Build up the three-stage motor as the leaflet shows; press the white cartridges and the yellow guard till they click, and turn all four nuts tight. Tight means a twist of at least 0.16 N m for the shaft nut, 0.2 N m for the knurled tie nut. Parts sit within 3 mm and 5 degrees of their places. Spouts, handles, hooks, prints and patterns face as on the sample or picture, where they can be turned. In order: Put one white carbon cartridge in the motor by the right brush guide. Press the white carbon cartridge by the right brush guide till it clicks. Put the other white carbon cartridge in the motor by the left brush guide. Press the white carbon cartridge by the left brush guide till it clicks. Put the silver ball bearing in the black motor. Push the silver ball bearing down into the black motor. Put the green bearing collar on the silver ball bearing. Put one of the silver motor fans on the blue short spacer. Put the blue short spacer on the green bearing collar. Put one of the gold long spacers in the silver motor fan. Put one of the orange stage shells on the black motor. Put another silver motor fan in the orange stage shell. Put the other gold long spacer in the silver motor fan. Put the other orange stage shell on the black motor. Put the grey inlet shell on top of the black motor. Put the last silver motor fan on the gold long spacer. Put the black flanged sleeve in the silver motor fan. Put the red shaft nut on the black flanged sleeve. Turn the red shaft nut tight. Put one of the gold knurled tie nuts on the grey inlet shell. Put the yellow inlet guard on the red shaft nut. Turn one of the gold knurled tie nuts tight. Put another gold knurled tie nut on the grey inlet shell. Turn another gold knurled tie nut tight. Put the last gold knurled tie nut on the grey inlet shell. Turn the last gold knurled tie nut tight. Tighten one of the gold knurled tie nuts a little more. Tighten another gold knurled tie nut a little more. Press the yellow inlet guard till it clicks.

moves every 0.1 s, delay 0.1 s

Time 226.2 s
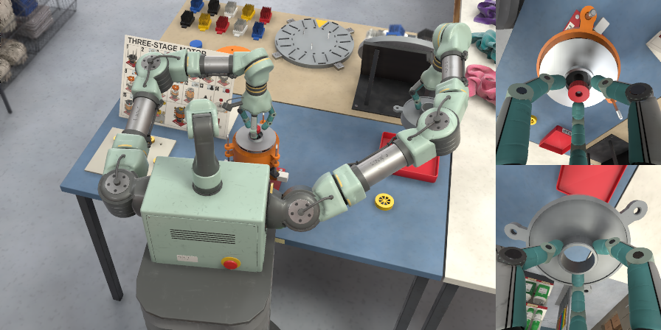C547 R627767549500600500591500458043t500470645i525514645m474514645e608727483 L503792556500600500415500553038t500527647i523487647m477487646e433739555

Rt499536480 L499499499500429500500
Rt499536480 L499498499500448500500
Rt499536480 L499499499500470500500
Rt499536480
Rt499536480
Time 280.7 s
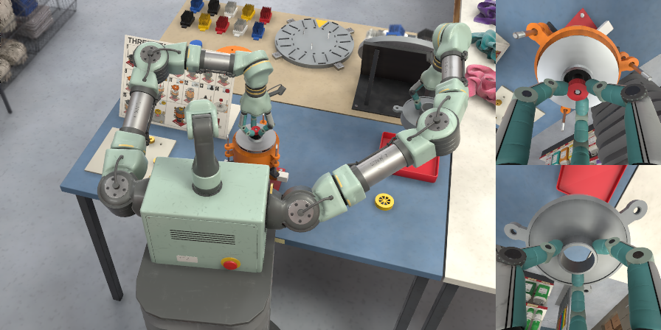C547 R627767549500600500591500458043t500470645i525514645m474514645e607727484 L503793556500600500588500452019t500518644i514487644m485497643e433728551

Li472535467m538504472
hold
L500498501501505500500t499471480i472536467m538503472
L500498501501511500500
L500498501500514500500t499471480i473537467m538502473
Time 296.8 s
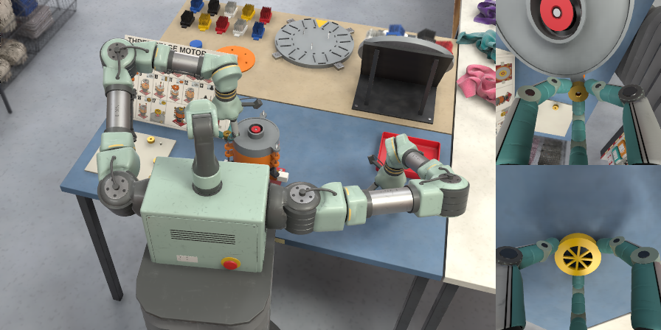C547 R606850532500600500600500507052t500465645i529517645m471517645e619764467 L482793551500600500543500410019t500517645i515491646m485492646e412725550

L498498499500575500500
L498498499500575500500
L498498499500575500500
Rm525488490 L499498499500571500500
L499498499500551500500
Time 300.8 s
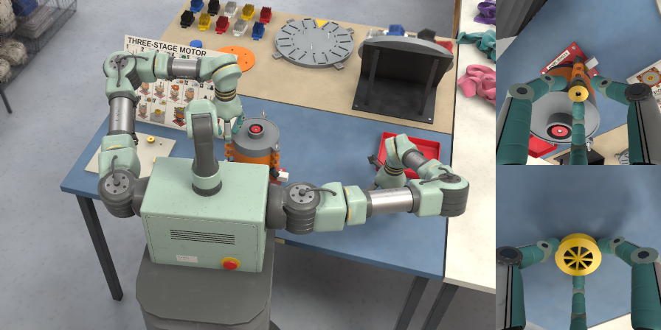C547 R606850532500600500600500507052t500466645i529518645m471517645e619765467 L482793551500600500405500532036t500526647i522487646m478487646e412738555

L499499499501448500500
L499499499500470500500
hold
hold
hold
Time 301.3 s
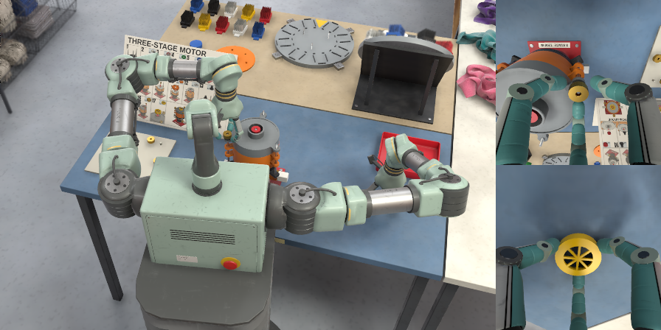C547 R606850532500600500600500507052t500466645i529518645m471517645e619765467 L482793551500600500403500476036t500526647i522487646m478487646e412742556

hold
L498499499501501500500t500491500i494504500m507503500
L498499499501503500500t500497499i498501499m502501499
L498498499501504500500t500490496i488507495m512506495
L499498499500507500500t500495500i496502500m503502500
L499498499500513500500t500498501i499501502
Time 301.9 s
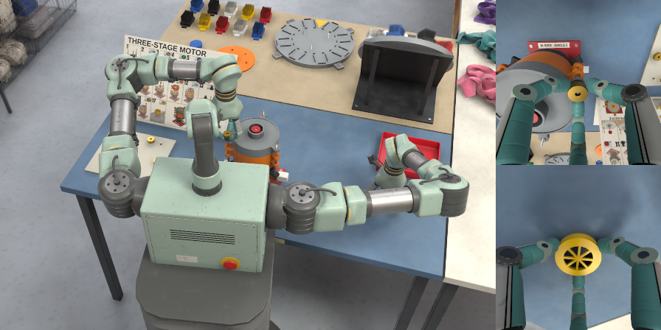C547 R606850532500600500600500507052t500466645i529518645m471517645e619765467 L482793551500600500402500479022t500519645i517490645m483490645e412742556

L499499499500524500500t500499500i496502499m504502499
L499500499500542500500t500490494i485509491m515508491
L499500499500559500500t500482489i476514483m524513484
Rm526488489 L499499499500571500500t500482490m524512484
L499498499500576500500
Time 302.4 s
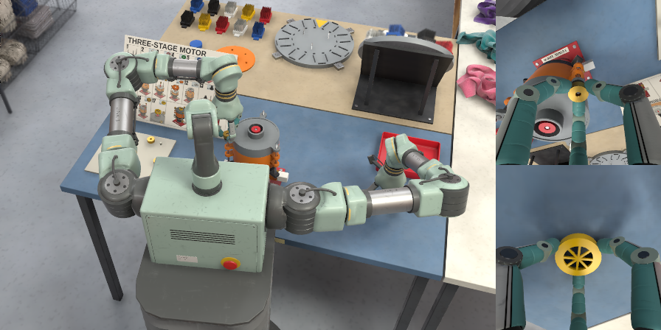C547 R606850532500600500600500507052t500466645i529518645m471518645e619765467 L482793551500600500407500538019t500517645i515491645m484492645e412738555

L499498499500578500500
L499498499500578500500
L499498499500579500500i479514485
L499498498500579500500
L499498498500579500500
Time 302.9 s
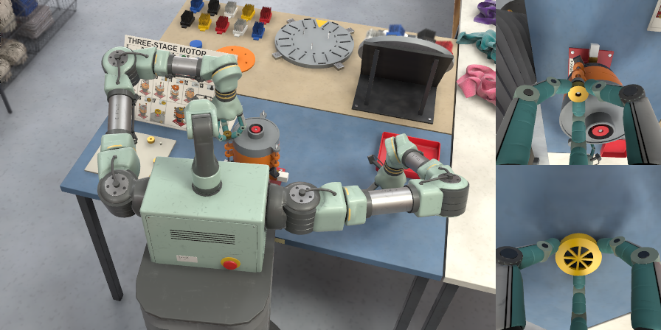C547 R606850532500600500600500507052t500466645i529518645m471518645e619765467 L482793551500600500479500598019t500517645i515491645m484492644e412734553

L498498498500578500500
L498498499500578500500
L498498499500578500500
L498498499500579500500
L498498499500579500500
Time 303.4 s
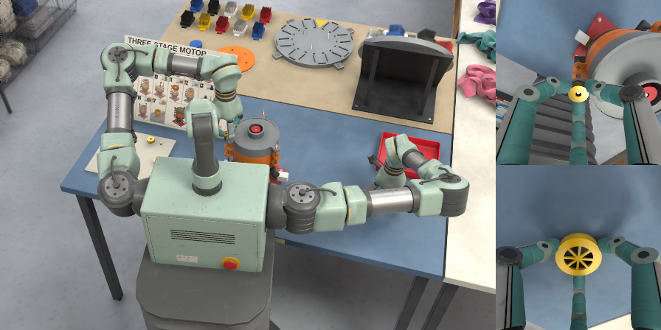C547 R607850532500600500600500507052t500466645i529518645m471518645e619765467 L482793551500600500577500564019t500517645i515491645m485492644e411729552

L498498499500579500500
L499498499500578500500
L499498499500578500500m523510486
L498498499500578500500
Ri473486488m525486490 L498498499500579500500
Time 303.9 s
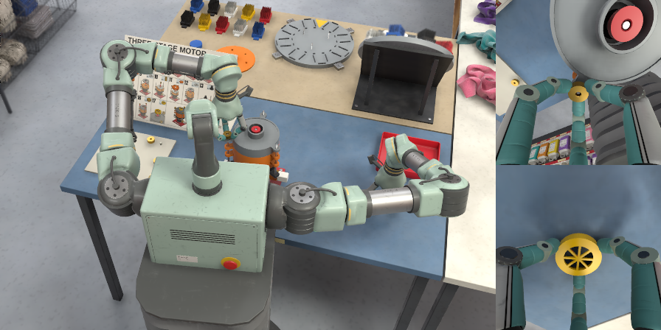C547 R606850532500600500600500507052t500466645i529518645m471518645e619765467 L482793551500600500592500461019t500517645i515491645m485491644e412726550

L498498499500579500500
L498498499500579500500
L499498499500578500500
L499498499500578500500
L499498499500578500500
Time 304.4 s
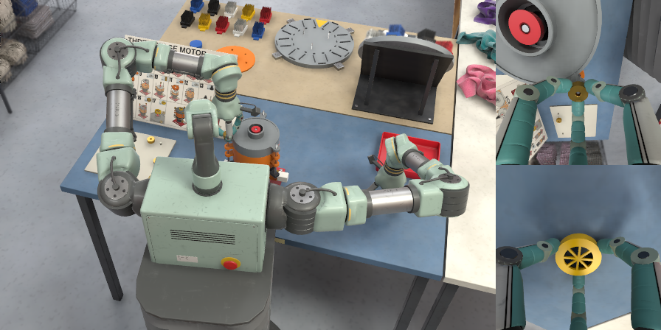C547 R606850532500600500600500507052t500466645i529518645m471518646e619765467 L482793551500600500508500400019t500517645i516492645m485491644e412724549

L499498499500579500500
L499498499500575500500
L499498499500554500500
L499498499500531500500
Rm526487489
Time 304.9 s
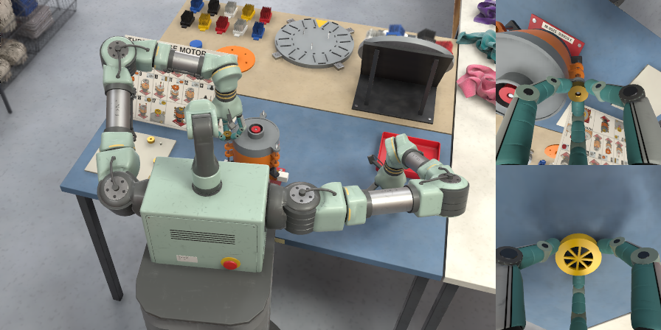C547 R606850532500600500600500507052t500466645i529518645m471518646e619765467 L482793551500600500422500437019t500517645i516492645m485491644e412722549

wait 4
Li477512484m522512486
hold
hold
L499497498500498500500t500491496i488507494m512506494
L499497498500492500500t500499500i500501500m501500500
L499497498500473499500t500502500i501499500m499499500
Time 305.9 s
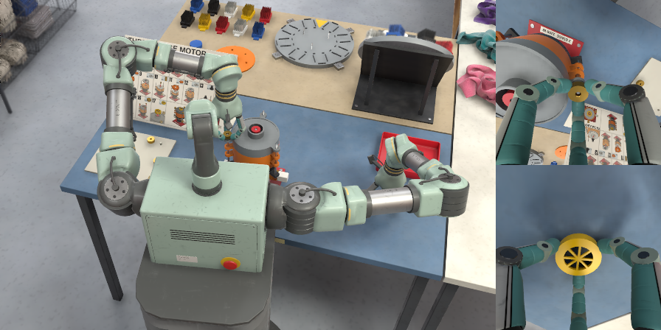C547 R606850532500600500600500507052t500466645i529518645m471518646e619765467 L482793551500600500419500441020t500518645i516491645m485491645e413722549

L499498499501452499500t500503500i502499500m498499500
L499499499501435500500t500503499i502498499m498499499
L498499499500427500500
L498499499500425500500i501499500
L498499499500425499500t500502501i502499501m498499501
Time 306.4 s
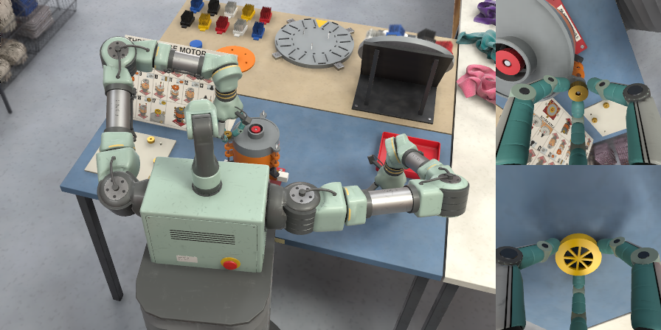C547 R606850532500600500600500507052t500466645i529518645m471518646e619765467 L482793551500600500478500402027t500522645i519490645m482489644e412723549

Ri474485488m527488489 L498499499500425500500i502499501
L499499499500425500500t500503501i502498501m497499501
L499499499500425500500i502498501m497499501
L499499499500425500500t500502501
L499499498500425500500e500509504
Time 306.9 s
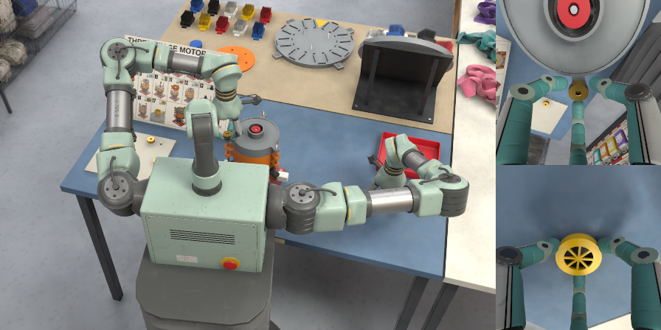C547 R606850532500600500600500507052t500466645i529518645m471518646e619765467 L482793551500600500573500432033t500525646i521488646m479488646e412725550

L499499499501424500500
L499499499501424500500
L499499499501425500500
L499499498500425499500
L499499499500425499500
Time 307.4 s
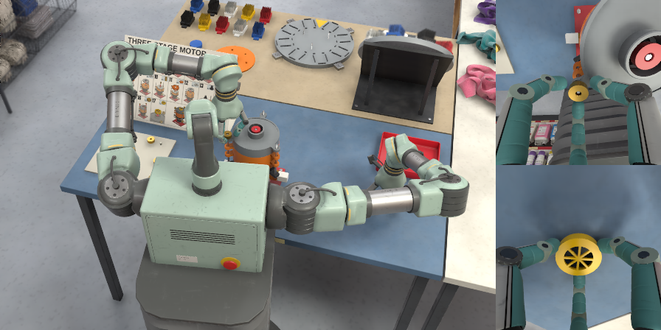C547 R606850532500600500600500507052t500466645i529518645m471518646e619765467 L482793551500600500592500539035t500526647i522487646m478487646e412728551

L498499499500425500500
L498499499500425500500
L499498499500425500500
L499499498500424500500
L499499499500424500500
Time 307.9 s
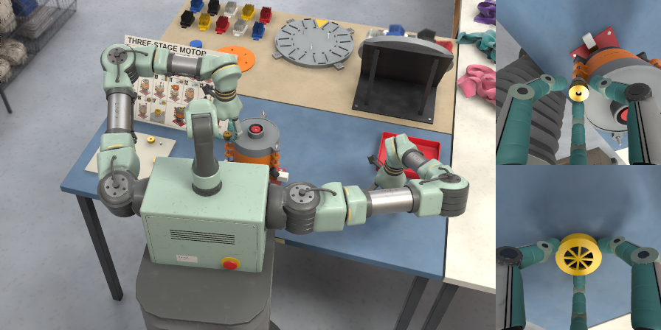C547 R606850532500600500600500507052t500466645i529518645m471518646e619765467 L482793551500600500522500597035t500526647i522487646m478487646e411731552

L499499499500425500500e502515505
L499499499500425500500
L499499499500425500500
L499499499500425500500
Rt500518494i473486488m526487489 L499499499500425500500
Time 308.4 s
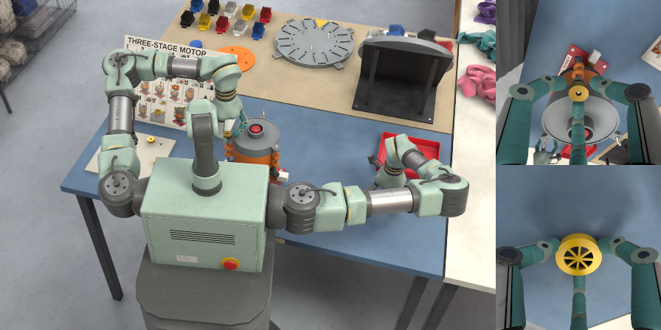C547 R606850532500600500600500507052t500466645i529518645m471518646e619765467 L482793551500600500427500568035t500526647i522487646m478487646e412736554

L499499499500425500500
L499499499500428500500
L499499499500448500500
L498499499500470500500
hold
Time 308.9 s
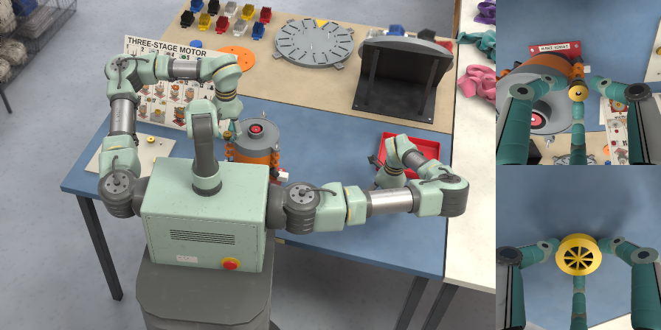C547 R606850532500600500600500507052t500466645i529518645m471518646e619765467 L482793551500600500402500481035t500526647i522487646m478487646e412741555

hold
hold
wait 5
L499499499501501500500t500491500i494504501m506504501
L499499499501503500500t500497499i498501499m502501499
L499499498500504500500t500490496i488507495m511507495
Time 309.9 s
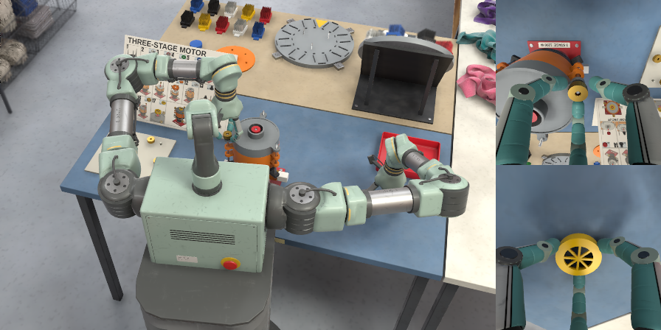C547 R606850532500600500600500507052t500466645i529518645m471518646e619765467 L482793551500600500403500476029t500522647i520488647m480489647e412742555

L499499498500507500500t500495500i495503500m504503500
L499499499500513500500t500497501i502499501m499499501
L499499499500524500500t500496498i494504497m506503497
L499500499500542500500t500487492i483510489m518509489
L499500499500559500500t500484490i479513486m522512486
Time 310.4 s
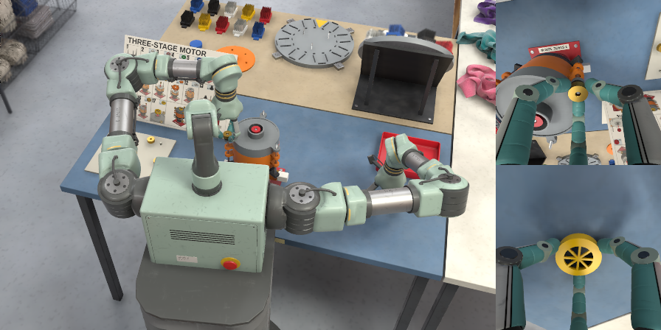C547 R606850532500600500600500507052t500466645i529518645m471518646e619765467 L482793551500600500400500494022t500518646i516490645m483491645e412741555

L499499499500571500500t500488494i485509491m517509491
L499498499500576500500m517509491
L499498499500578500500t500487493i483510490m518509489
L499498499500578500500t500485492i481511488m521511487
L499498499500579500500t500483490i479512486m524512485
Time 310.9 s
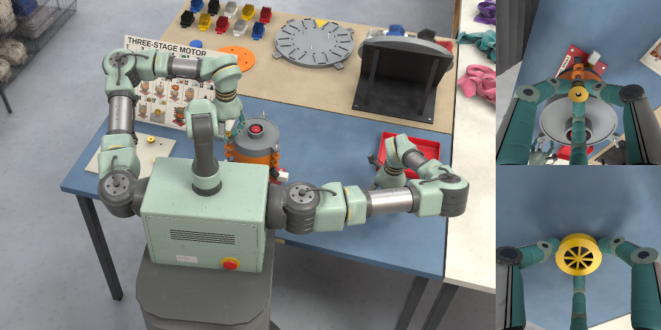C547 R606850532500600500600500507052t500466645i529518645m471518646e619765467 L482793551500600500440500580020t500517645i515491645m484492644e412736554

L499498499500579500500t500482490i478513486
L499498498500579500500
Ri473487488m525486488 L499498498500578500500
L499498498500578500500
L498498498500578500500
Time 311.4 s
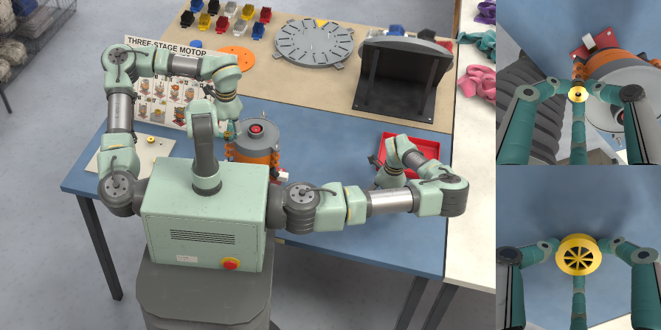C547 R606850532500600500600500507052t500466645i529518645m471518646e619765467 L482793551500600500543500590019t500517645i515491645m484491644e412731552

L498498498500579500500
L498498498500579500500
L498498498500579500500
L498498499500578500500
L498498499500578500500
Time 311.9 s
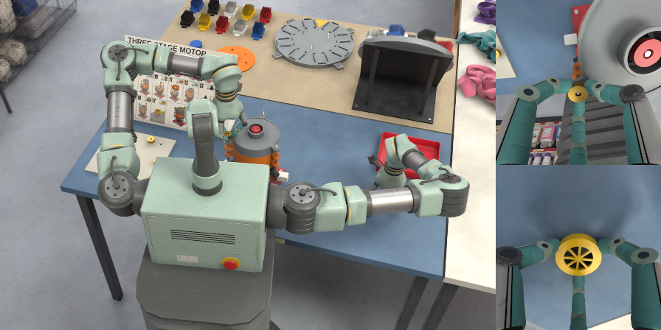C547 R607850532500600500600500507052t500466645i529519645m471518646e619765467 L482793551500600500600500503019t500517645i515491645m485491644e412727551

Ri474486488m527487488 L498499499500578500500
L498499499500578500500i478512486
L498498499500579500500
L498498499500579500500
L498498499500579500500
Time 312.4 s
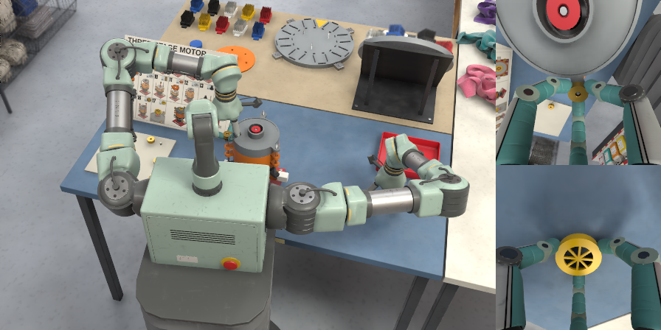C547 R606850532500600500600500507052t500466645i529518645m471518646e619765467 L482793551500600500549500413019t500517645i515491645m485491644e412725550

L498499499500578500500
L498499499500578500500
L498499499500578500500
L499498499500575500500
L499498499500555500500i478512487m524513484
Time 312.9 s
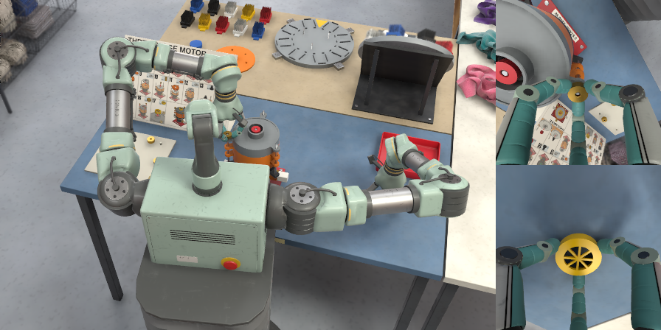C547 R606850532500600500600500507052t500466645i529518645m471518646e619765467 L482793551500600500446500416019t500517645i515491645m485491644e412723549

hold
hold
hold
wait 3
L499499499501498500500t500487493i483509491m519510489
L499499499501493500500t500495498i494503498m507503497
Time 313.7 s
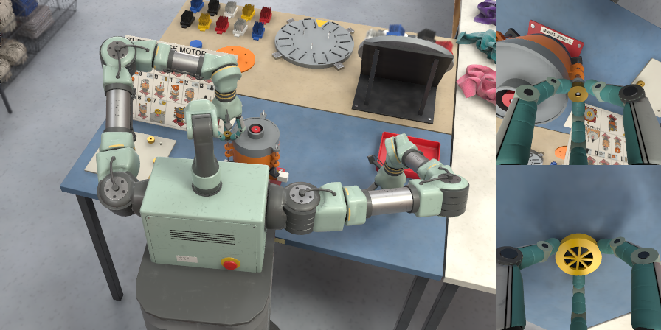C547 R606850532500600500600500507052t500466645i529518645m471518646e619765467 L482793551500600500419500441019t500517645i515491645m485491644e412722549

L499498499500474500500t500501500i501500500m499500500
L499499499500452500500t500502500i502499500m498499500
L499499499500435500500t500503500i502498500m497499500
L498499499500427500500
L498499499500425500500
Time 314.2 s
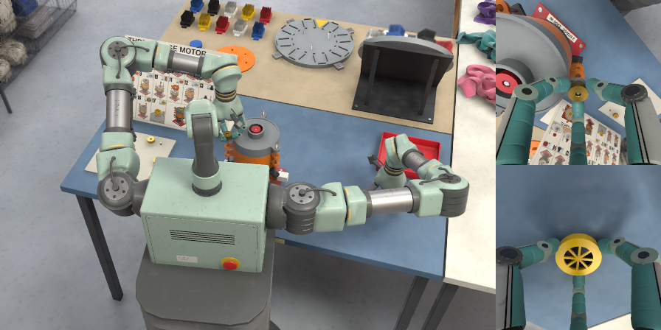C547 R606850532500600500600500507052t500466645i529518645m471518646e619765467 L482793551500600500458500409026t500521645i518490646m482489645e412723549

Rt501517495i474485488m527488489 L498499499500425500500t500502500i502499500
L499499499500425500500t500503501i503498501m498499501
L499499499501425500500t500503501m498498501
L499499499501425499500t500503501i503499501m497498501
Ri475487489m525488489 L499499499501425499500
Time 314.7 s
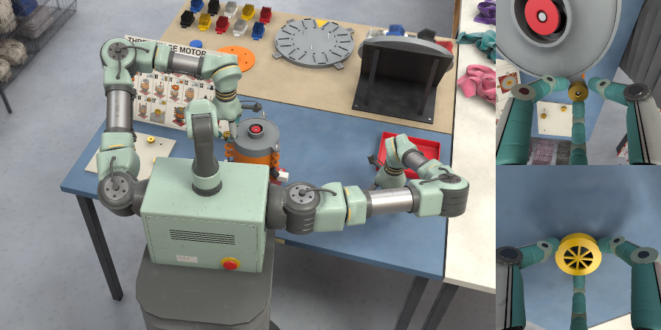C547 R606850532500600500600500507052t500465646i529518645m471518646e619765467 L482793551500600500549500413031t500523646i520488646m480489646e412724550

L499499499500425499500
Rt501516495i476488490m524489490 L498499499500424500500
Rm523489490 L498499499500424500500t500501500
L499499498500425500500
Rt501515495 L499499498500425500500e501511505
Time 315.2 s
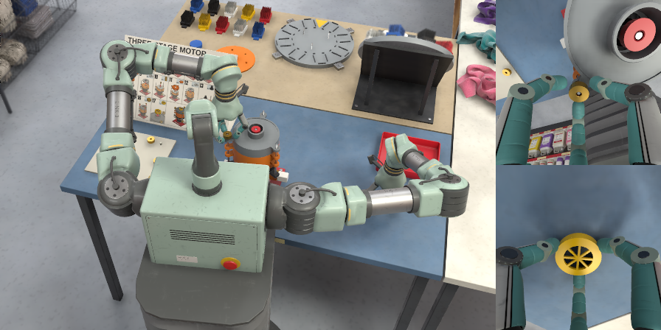C547 R606850532500600500600500507052t500465646i529518645m471518646e619765467 L482793551500600500600500499035t500525646i522488647m478487646e412727551

Rt501515495 L499499499500425500500
L499498499500425500500
L499499499500425500500
Rt501516495i475488489 L499499499501425500500
L499499499501424500500
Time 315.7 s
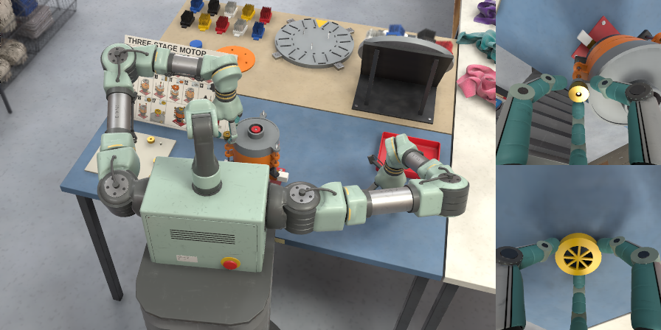C547 R606850532500600500600500507052t500465646i529518645m471518646e619764467 L482793551500600500551500586035t500526646i522488647m478487646e412730552

L499499499501424500500
L499499498500425499500
L499499499500425499500
L498499499500425499500
L498499499500425500500
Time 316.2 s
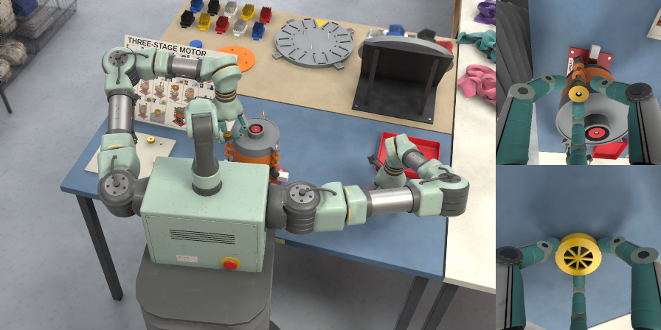C547 R606850532500600500600500507052t500465646i529518645m471518646e619764467 L482793551500600500451500587035t500526646i522488647m478487646e411734554

L499498499500425500500
L499499499500425500500
L499499499500428500500
L499499499500448500500
L499499499500470500500
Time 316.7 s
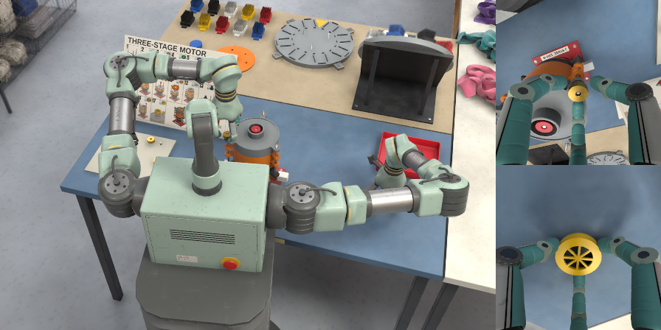C547 R606850532500600500600500507052t500465646i529518645m471518646e619764467 L482793551500600500400500502035t500526646i522488647m478487646e412739555

hold
hold
hold
hold
L499499499500502500500t500492500i493504500m506504500
L499499499500503500500t500496500i497501499m501501500
